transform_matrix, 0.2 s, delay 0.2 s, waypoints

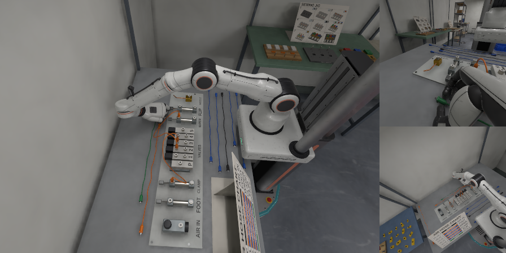R 641 -153 2, 7 -54 -84, -99 -13 0, 14, tips 24 41 155, 25 91 156, 9 62 106, -14 57 94, -30 56 84. Base. Camera 460 617 903, -2 -60 -80, -100 -5 6
matrix: 0.109 -0.992 0.068 0.641 -0.830 -0.128 -0.543 -0.153 0.547 0.003 -0.837 0.002; gripper: 0.014; thumb: 0.024 0.041 0.155; index: 0.025 0.091 0.156; middle: 0.009 0.062 0.106; ring: -0.014 0.057 0.094; little: -0.030 0.056 0.084
base: 0.000 0.000 0.000

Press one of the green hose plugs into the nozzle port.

matrix: 0.109 -0.992 0.068 0.640 -0.831 -0.129 -0.541 -0.153 0.546 0.002 -0.838 -0.002; gripper: 0.006; thumb: 0.024 0.046 0.155; index: 0.025 0.083 0.157; middle: 0.009 0.061 0.104; ring: -0.014 0.057 0.093
base: 0.000 0.000 0.001
